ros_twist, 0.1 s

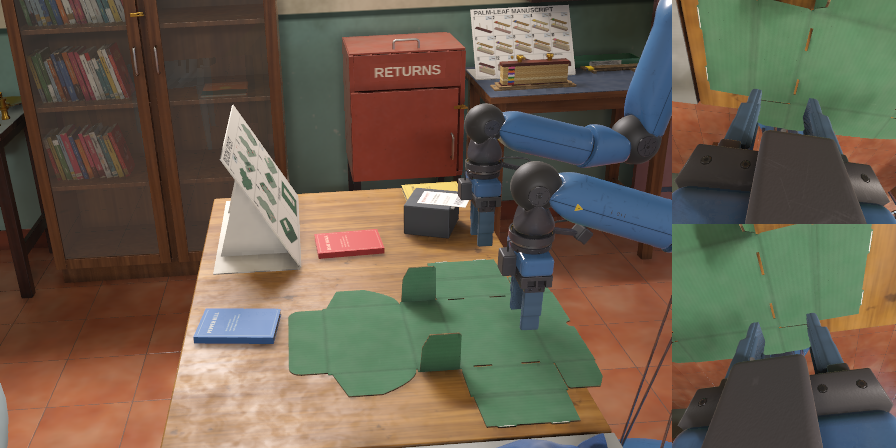R 482 -151 127, 0 5 -100, 0 -100 -5, 50. L 482 152 127, 1 -5 -100, 0 -100 5, 50. Base. Camera 830 1241 788, -4 -91 -41, -100 6 -4

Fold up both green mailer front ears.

right_twist: {linear: {x: -0.181, y: -0.046, z: -0.100}, angular: {x: 0.08, y: 0.01, z: -0.08}}
right_gripper: {position: 0.050}
left_twist: {linear: {x: -0.170, y: 0.046, z: -0.096}, angular: {x: 0.00, y: 0.00, z: 0.00}}
left_gripper: {position: 0.050}
cmd_vel: {linear: {x: 0.000, y: 0.000}, angular: {z: 0.00}}
